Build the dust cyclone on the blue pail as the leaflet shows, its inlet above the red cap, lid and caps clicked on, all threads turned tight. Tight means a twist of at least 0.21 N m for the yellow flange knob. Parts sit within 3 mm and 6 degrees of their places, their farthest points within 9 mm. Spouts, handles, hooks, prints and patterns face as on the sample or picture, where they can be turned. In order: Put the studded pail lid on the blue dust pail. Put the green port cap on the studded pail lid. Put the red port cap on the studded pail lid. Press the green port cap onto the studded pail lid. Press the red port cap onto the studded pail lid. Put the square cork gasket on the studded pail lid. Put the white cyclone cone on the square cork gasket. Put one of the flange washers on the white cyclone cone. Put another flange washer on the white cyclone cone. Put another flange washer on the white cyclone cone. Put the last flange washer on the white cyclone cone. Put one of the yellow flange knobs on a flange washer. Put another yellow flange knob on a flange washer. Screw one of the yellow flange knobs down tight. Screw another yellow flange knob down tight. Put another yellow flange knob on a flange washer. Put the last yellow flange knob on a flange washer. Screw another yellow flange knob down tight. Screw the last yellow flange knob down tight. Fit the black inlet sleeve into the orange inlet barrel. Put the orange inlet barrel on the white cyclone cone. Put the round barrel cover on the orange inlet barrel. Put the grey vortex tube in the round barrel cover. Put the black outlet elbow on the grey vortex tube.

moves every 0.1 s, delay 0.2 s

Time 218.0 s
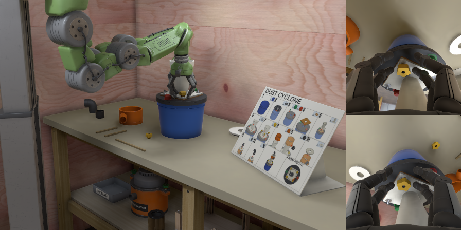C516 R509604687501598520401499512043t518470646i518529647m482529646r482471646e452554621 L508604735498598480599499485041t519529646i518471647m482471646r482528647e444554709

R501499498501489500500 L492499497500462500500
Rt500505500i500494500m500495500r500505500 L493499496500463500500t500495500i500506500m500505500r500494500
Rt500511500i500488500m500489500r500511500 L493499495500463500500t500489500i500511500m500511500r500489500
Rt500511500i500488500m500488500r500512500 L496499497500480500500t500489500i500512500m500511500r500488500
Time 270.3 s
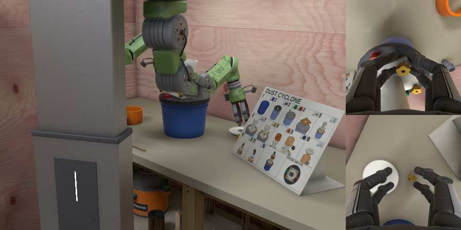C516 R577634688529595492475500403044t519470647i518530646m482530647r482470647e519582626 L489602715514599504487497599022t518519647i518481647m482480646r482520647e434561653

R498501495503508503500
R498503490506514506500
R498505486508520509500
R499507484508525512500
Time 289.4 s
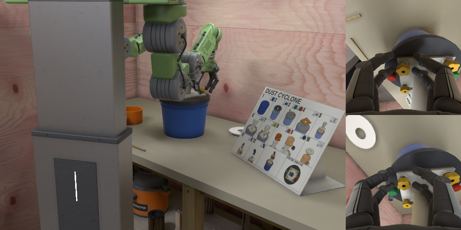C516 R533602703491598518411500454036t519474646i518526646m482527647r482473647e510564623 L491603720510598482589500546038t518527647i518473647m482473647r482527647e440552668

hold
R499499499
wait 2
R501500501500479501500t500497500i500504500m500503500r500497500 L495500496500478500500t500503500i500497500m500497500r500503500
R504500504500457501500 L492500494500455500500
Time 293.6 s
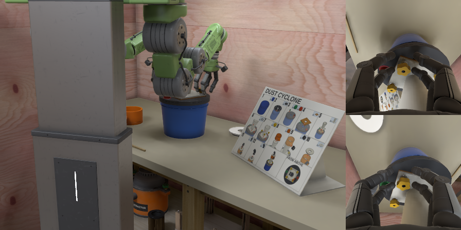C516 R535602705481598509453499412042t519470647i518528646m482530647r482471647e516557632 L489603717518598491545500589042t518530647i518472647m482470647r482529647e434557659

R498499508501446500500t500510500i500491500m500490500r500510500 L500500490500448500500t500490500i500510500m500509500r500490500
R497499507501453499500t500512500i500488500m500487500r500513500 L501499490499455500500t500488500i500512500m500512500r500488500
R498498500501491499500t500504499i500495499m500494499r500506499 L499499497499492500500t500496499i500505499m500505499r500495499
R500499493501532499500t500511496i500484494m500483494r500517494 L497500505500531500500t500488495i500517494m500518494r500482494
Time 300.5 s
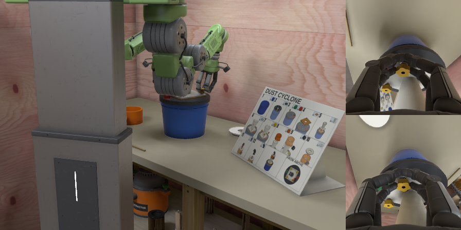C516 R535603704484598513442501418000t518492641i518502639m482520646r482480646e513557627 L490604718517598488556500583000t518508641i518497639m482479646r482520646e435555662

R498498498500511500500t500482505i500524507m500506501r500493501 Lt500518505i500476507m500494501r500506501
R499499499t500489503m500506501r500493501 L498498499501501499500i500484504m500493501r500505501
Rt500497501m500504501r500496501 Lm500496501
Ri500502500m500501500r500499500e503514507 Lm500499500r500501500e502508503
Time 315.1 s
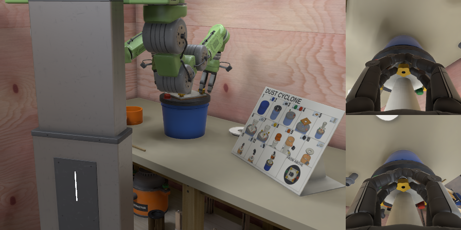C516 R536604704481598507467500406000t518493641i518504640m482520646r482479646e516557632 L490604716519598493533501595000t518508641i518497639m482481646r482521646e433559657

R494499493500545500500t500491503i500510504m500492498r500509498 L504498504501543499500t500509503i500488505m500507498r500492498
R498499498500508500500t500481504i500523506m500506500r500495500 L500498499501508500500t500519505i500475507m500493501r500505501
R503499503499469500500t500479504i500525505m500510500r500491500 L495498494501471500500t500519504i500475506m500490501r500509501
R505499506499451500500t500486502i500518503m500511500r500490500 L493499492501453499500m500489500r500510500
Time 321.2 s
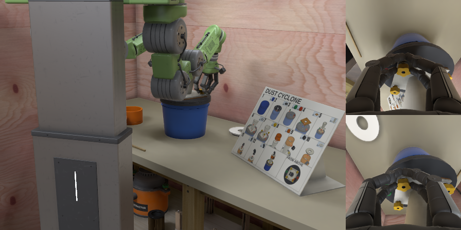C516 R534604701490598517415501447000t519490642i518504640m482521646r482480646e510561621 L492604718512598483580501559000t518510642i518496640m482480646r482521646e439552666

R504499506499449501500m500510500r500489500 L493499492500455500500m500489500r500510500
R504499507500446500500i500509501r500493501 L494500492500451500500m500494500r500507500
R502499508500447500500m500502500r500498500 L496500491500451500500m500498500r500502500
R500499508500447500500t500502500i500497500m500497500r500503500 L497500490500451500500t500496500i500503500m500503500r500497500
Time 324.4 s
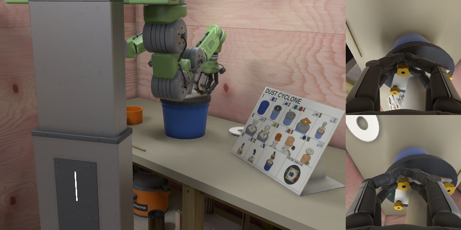C516 R534604702488598517419500441000t519491641i518503639m482521646r482480646e511558623 L491604718512598483577501564000t518509642i518497640m482480646r482520646e438552664

Ri500516504m500506501r500493501 Lt500511502i500484503m500493501r500506500
Rm500504501r500496501 L498499499500500500500m500496500r500504500
R499500499500500500500m500501500r500499500 Lm500499500r500501500
Rt500501500i500499500 L499500499
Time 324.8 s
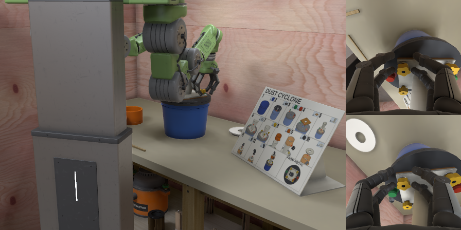C516 R534603701492598518410500457038t519473647i518527647m482527647r482473647e509559620 L492604718510598482587500550038t518527646i518473646m482473647r482527646e440550667

R499500500500496500500t500498500i500502500m500502500r500498500 L499500498500496500500t500502500i500498500m500498500r500502500
R502500501500477501500 L496499495500475500500
R506500503500457501500 L493500492500455500500
R506500505501448500500 L493500491500451500500
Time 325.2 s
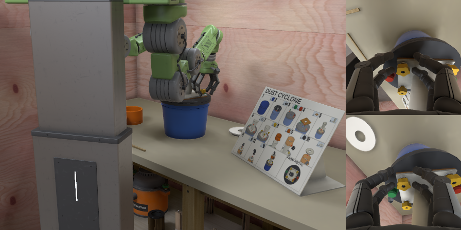C516 R534604701488598517417500444040t519472647i518528647m482528647r482472647e510559622 L492604718513598484578500563041t518529646i518472646m482472647r482528647e439551665

R504499507501447500500t500499500i500501500m500501500 L495499492500457500500m500499500
R502499508500447500500 L497499492500460500500
R501499508500447500500t500503500i500497500m500497500r500503500 L498500492500460500500t500498500i500502500m500503500r500497500
R498499508501447500500t500509500i500491500m500491500r500509500 L498500492499460500500t500492500i500508500m500509500r500492500
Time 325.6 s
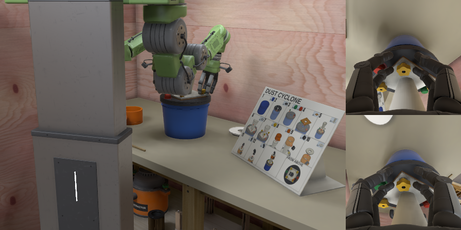C516 R536604704479598503481499402043t519471647i518529647m482529647r482471647e517555633 L490604715520598496521499598042t518529646i518471646m482471647r482529647e433557656

R497499507501455499500t500505500i500497500m500497500r500503500 L499499493499466500500t500488500i500511500m500512500r500488500
R498499500501492499500t500508498i500488497m500488497r500513497 L499499498500494500500t500497499i500504499m500504499r500495499
R500499493501532499500t500502500i500497500m500497500r500503500 L498499503500524500500t500491497i500515495m500515495r500484495
R500499489501550500500t500505500i500496500m500499500r500505500 L498499505500538500500t500484492i500525488m500527487r500472487
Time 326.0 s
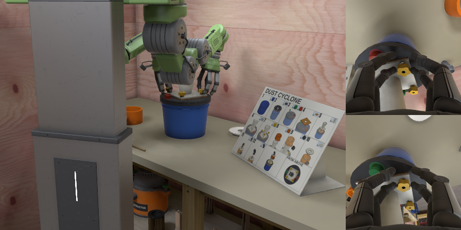C516 R536604707480598493533499406029t519478646i518523646m482523647r482478646e518552641 L490604713520598504482500598025t518520646i518479646m482479647r482523647e431558650

R498499489500553500500i500498501m500501500r500499500 L500499505500540500500t500477489i500532483m500535481r500464481
R497500489500553500500t500507497i500488496m500486495r500513495 L501499506500540500500t500484492i500522488m500534482r500464481
R495499490500553500500t500510495i500483493m500479492r500520492 L502498506500540499500t500492496i500512494m500532484r500466483
R493499492499553501500t500505497i500491496m500485495r500514495 L503498505500540499500t500498499i500503499m500524489r500474489
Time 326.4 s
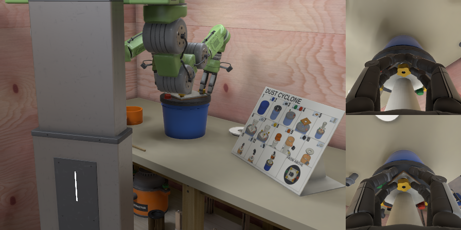C516 R536604703481598509457501410017t519483646i518516646m482523646r482479647e515556628 L490605716518598492539500592000t518508640i518498638m482481645r482521645e434555659

R492499493499549501500t500493502i500508502m500497499r500503499 L503498504501537500500t500510504i500487506m500507498r500491498
R495498495500530500500t500485504i500519505m500504500r500495500 L501498501501523500500t500519506i500476508m500495501r500504501
R497498498500511500500t500486503i500518504m500505500r500494500 Li500476507m500493501r500506501
Rm500505500r500494500 Lm500493501
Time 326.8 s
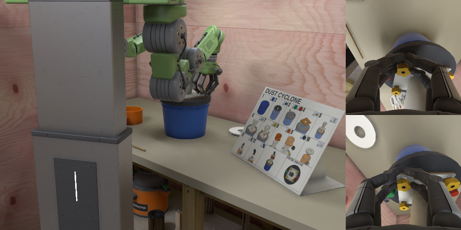C516 R534604701491598519411500455018t519481645i518515644m482523646r482478646e509558619 L492604718512598484578501562013t518517644i518488643m482479646r482522646e439551665

Ri500505501m500502501r500497501 Li500494501r500504500
R499500499500496500500t500498500i500504500m500502500r500498500 L499499499500497499500t500502500i500497500
R499500502500477502500i500503500m500501500 L500499497500481498500i500498500
R498499505501458503500i500502500 L501499494499464497500i500499500
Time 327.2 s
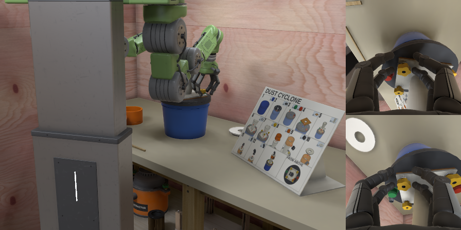C516 R534604701490598519411500454037t519473646i518526646m482527647r482472647e509558620 L492604718513598484578500563039t518528647i518473646m482472647r482528647e439551665

R497498506502450503500 L502499493499457496500
R497498506502448503500t500502500i500498500m500498500r500503500 L502498493498455496500t500497500i500502500m500503500r500497500
R497498505502448503500t500504500i500496500m500495500r500505500 L502498492498455496500t500495500i500504500m500505500r500495500
R497498505503448502500t500504500 L502499493498455497500t500495500i500504500m500505500
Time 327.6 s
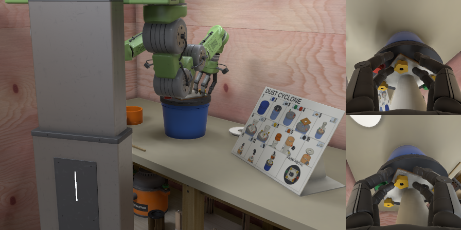C516 R533604703477597510452498412040t519472646i518528646m482528646r482472646e513556626 L493604716524597493537498593041t518528647i518472646m482472647r482528647e434555659

R497499503502448501500t500504500i500496500m500496500r500505500 L501499495498456499500t500495500i500504500m500505500r500495500
R498499502501452500500t500506500i500494500m500494500r500507500 L500499497499459500500t500493500i500506500m500508500r500493500
R498499501501471500500t500511500i500489500m500489500r500511500 L500499498500474500500t500488500i500511500m500512500r500489500
R498499499501490500500t500511500i500489500m500489500r500511500e501514507 Li500511500m500511500r500489500e502513500
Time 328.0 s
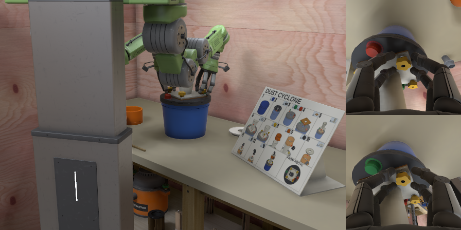C516 R532604705473596491529499404030t519477646i518524646m482523646r482478646e518551638 L494603714527596508471500596030t518522647i518476646m482478647r482523647e431559650

Rt500501499i500497499m500497499r500503499 L499499499500499500500t500495500i500510500m500506500r500495500
Rt500506497i500489495m500489495r500511495 Lt500500499i500501500m500502500r500496500
Rt500513493i500478489m500480490r500521489 Lt500492496i500509496m500511495r500491496
R499499499500502500500t500516493i500476489m500479490r500523489 L499500499500501500500t500485493i500517491m500520490r500482491
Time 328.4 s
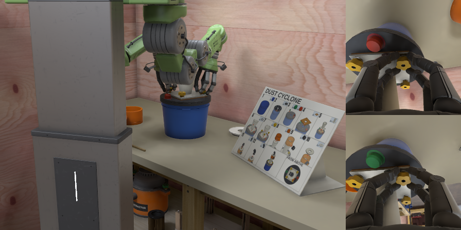C516 R532604705475596488545500411015t519485646i518517646m482514646r482486646e518554642 L494603714525596512456500590013t518514647i518485647m482487647r482514647e431561648

R500499499500507500500t500516493i500473487m500479490r500524488 L498500499500505500500t500484494i500519491m500520490r500482491
R500498498500513500500t499510496i500480492m500486494r500516493 L497499500500510499500t500487495i500515494m500518492r500485493
R501498497500522500500t499507497i500484493m500490495r500512494 L496498500500517499500t499487494i500518492m500521490r500483492
R502499497500530500500t499503499i500492497m500498499r500506498 L496498501500523500500t499487494i500520491m500522489r500482491
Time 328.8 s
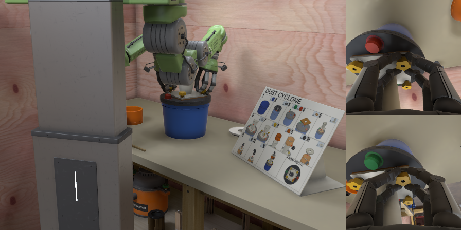C516 R532604705475596490536500407010t520488645i518514645m482508644r482490645e518555641 L494604714526596510463500593006t519509645i518488645m482489646r482510645e431561649

R503499496500535500500t499502499i500497499m500501500r500502499 L495499501501527500500
R503498496500538500500t499504499i500498500m500499500r500502499 L495498501501529500500t499491496i500519491m500519490r500483492
R503498496500539500500t500505498i500497499m500496498r500506497 L494498501501529500500i500517493m500517491r500485493
R503498496500538500500t500506498i500495498m500494497r500508496 L495498501500528500500t499492496i500515494m500516492r500486494
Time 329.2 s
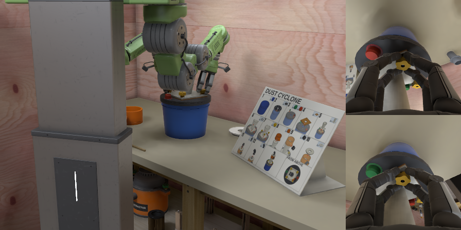C516 R532604705473596503487500401009t519486646i518511644m482510644r482490645e517558634 L494604714528596500501500600004t520508645i518488645m482491646r482509645e432560653

R501498496500534500500i500493498m500492497r500509496 L496498501500526500500t499493497i500513495m500514493r500487494
R499498497500529500500t500507497i500492497m500491496r500509495 L498499500501522500500t498494497m500513493r500488494
R499498498500518500500i500490496m500489495r500509495 L498499500501514500500i500512495m500511494r500488495
Rt499508497i500489496m500488495r500510495 L497498499t498495498i500512495m500509495r500489495
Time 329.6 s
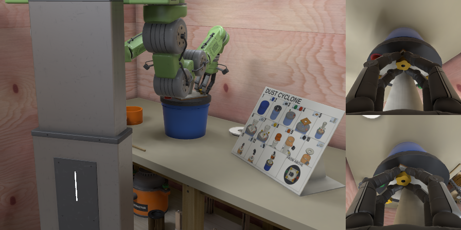C516 R532604705478596516442500419008t519487645i518511644m482510644r482492645e513562626 L495604714526596490537500593004t521507645i518487646m482494645r482510645e434557658

Rt499509496i500488495m500487494r500511494 L497498499i500511495
Rt499510496i500487495m500486494r500512494 Lt498496498m500507495
R500498499500503500500t500510495i500486494m500484492r500513493 L497498499500503499500m500507496r500490496
R500498499500511500500t500511495i500485493m500483492r500514492 L497498500500511499500
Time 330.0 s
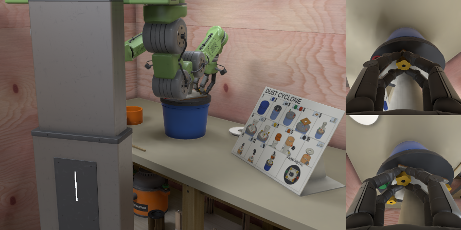C516 R532604704478596517438500421007t519488645i518511644m482510644r482492644e513562626 L495604714525596489540500591004t521507644i518487646m482494645r482510645e434556659

R500498499500518500500t500512495i500484493m500482491r500515492 L497498500500517499500t497494498i500513495m500509495r500488495
R500498499501514500500t500515494i500482493m500479490r500517491 L498498499500513499500
Rt500516493i500480491m500480490r500518490e501504501 Le501502504
Rt500517492i500480491m500479489r500518489
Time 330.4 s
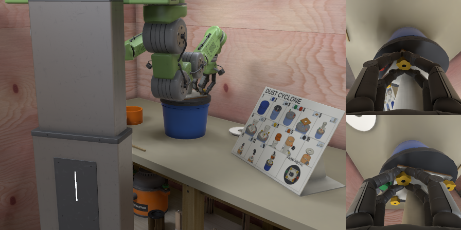C516 R532604704481596519427500432007t519487645i518510643m482510644r482494644e512563624 L495604715523596485554500584003t521506644i518487645m482497644r482509645e435555661

Rt500518491i500479490m500478488r500519488 Lt497496499i500512496m500505497r500490496
R501498499500501501500r500519488 Lt497497500i500511497m500503498r500492497
R501498499500497501500t500510495i500488495m500487494r500510493 L497498498500498499500i500510497
R501498500501493501500t500495499i500505501m500505500r500491500 L497498498499494499500t497499499i500508497m500501498r500494497
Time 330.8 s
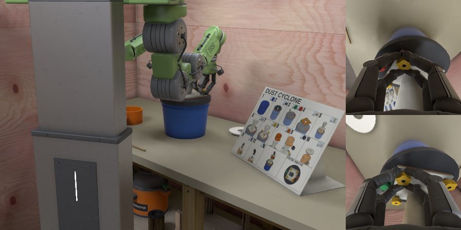C516 R532604704482596519426500432006t519487645i518510643m482509644r482495644e512564624 L495604715523596485555500583003t522506644i518487646m482497644r482509645e436556661

R501498500501492501500t499485501i500518503m500518502r500478502 L497498498499493499500t497500500i500506498m500499500r500496499
R501500499501492500500t499483501i500520503m500521502r500477502 L497498499500493499500t498500500i500505499m500499500r500497499
R499506499500494500500t500487502i500520503m500520502r500479502 L498498499500494499500t498504501i500500499m500494500r500503500
R498511499500496500500t500495501i500508501m500509501r500492501 L498498498499496499500t498514501i500491500m500484501r500513501
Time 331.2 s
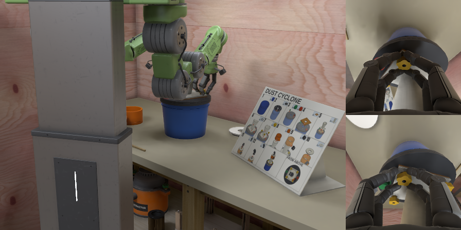C516 R532604705479596518434500425024t518479645i518518645m482518645r482482645e513563625 L495604715524596487548500588004t522508645i518487646m482495645r482509645e435556660

R498513499i500501500m500502500 L498499499499496499500t498520501i500485500m500478501r500519501
R499517498500499500500m500499501r500502500 L500499501500496499500t498520501i500485501m500479501r500519501
R500518498t500501500 L502499504t497516501m500488500r500517500
Rt500506499i500494500m500496501r500506499 L503500507t498510501m500495500r500513500
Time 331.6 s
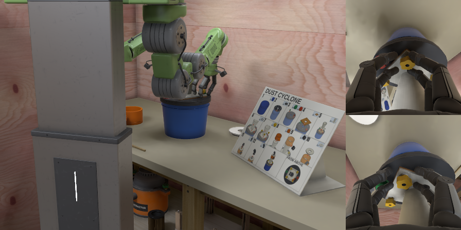C516 R532606705479596518438501421044t518470647i518530646m482528645r482470647e513564626 L494603714525596489540500591033t520525646i518475646m482476646r482522646e434557659

Rt500510498i500489498m500491499r500511497 L503501507t499501500r500503500
R501517499 L503499505t500497500r500498500
R501512498t500504499i500492499m500494500r500507498 Lr500496500
R500505497i500499501m500494501r500505500 L501498500
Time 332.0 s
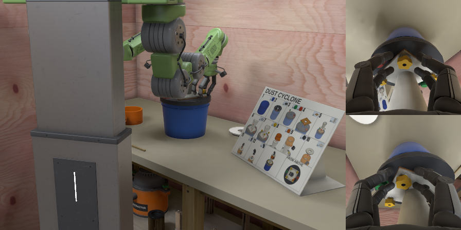C516 R532606705478596518438500421036t518475646i518527645m482528645r482473646e514564626 L495603716526596489540500592045t518532646i518471647m482471646r482533646e435556661

R500497497t500494501i500508502m500500502r500497501 L499498497
R500491497i500508502m500500502r500496501 L498498494
R499490498t500495501i500506501r500496501
Rr500498501
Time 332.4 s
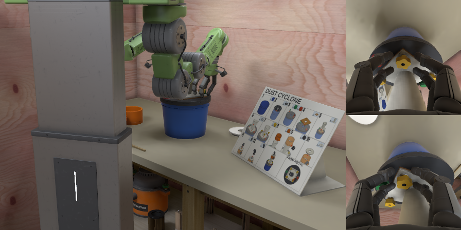C516 R532606705478596516438499421036t518474646i518525646m482528646r482473646e514563626 L495603716526596489540500592042t519529646i518471647m482471646r482529646e435556661

hold
Rr500501500
hold
hold
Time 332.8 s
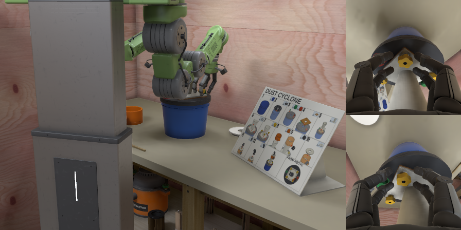C516 R532604704478596517439500421043t518471646i518529646m482529647r482470647e513562626 L495602715526596489540500592042t519529646i518471647m482471646r482529646e435556660

hold
R500500499
hold
R499499499
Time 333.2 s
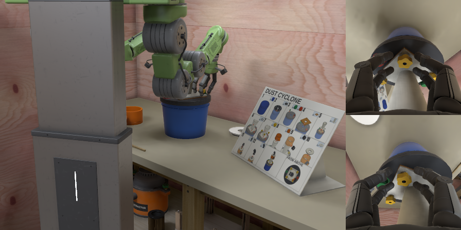C516 R532604705478596517439500421043t518471646i518529646m482529647r482471647e513562626 L495603716526596489540500592042t519529646i518471647m482471646r482529646e435556660

hold
hold
R501494499 L496494499
R503489498 L493488500500499500500
R505484497 L491484502500498500500
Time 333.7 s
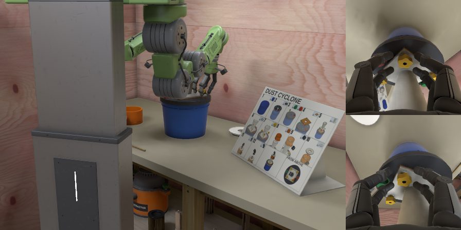C516 R533603705478596516439500421043t518471646i518529646m482529647r482471647e514562626 L494602716526596489540500592042t519529646i518471647m482471646r482529646e434556660

R507483497 L490483504499495500500t500503500i500497500m500496500r500503500e497494505
R509487500500503501500 L489487509498487500500t500507500i500493500m500493500r500507500
R512492503499506501500t500497500i500503500m500503499r500497499 L489492513497478500500
R518494508498512501500t500492500i500509500m500509499r500491499 L489497516495470500500
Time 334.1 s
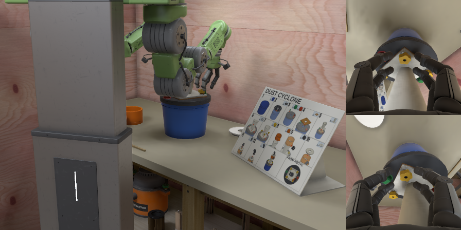C516 R536597704478596517437499422043t518471646i518529646m482529647r482471647e516557627 L491595718527596491530501595047t519532646i518469647m482469646r482532646e432553661

R524493513498518502500t500486500i500514500m500514500r500486500 L489500517494466500500
R528493519498525502500t500483500i500517500m500517500r500483500 L490503517494464499500
R527494524497530501500t500482500i500518500m500518500r500481500 L491504516494464499500
R521496528497533500500t500482500i500519500m500519500r500481500 L491505514494464498500
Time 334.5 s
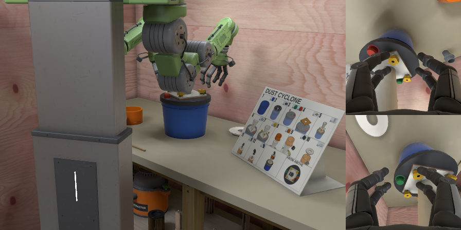C516 R546595710480596519419494441068t518457646i518541646m482542647r482459647e522552633 L487595726530595497482509598056t519536646i518465647m482465646r482536646e429552662

R514498530497534498500t500485500i500519500m500519500r500481500 L491505514494464497500
R507501530498535497500t500482500i500519500m500519500r500482500 L491507514493465497500
R502504531499534496500t500489501i500515500m500515500r500485500 L492508514493465496500
R499507529499530496500t500493501 L494508513493464496500
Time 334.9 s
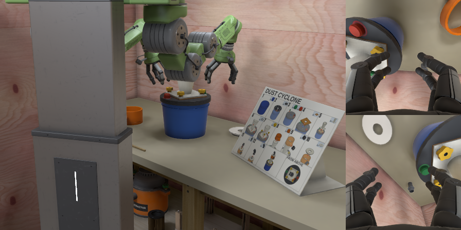C516 R554594723490597521401493487113t518436647i518565647m482565647r482435647e524545642 L484598733533594504435520573056t519536646i518464647m482465646r482536646e427552663

R498508524499524496500t500495500m500503500r500497500 L494508512493464495500
R498507516500516497500t500497499 L494508512493465494500
R498504509501510498500 L495509511492465493500
R498502503501505498500 L496509510492465493500
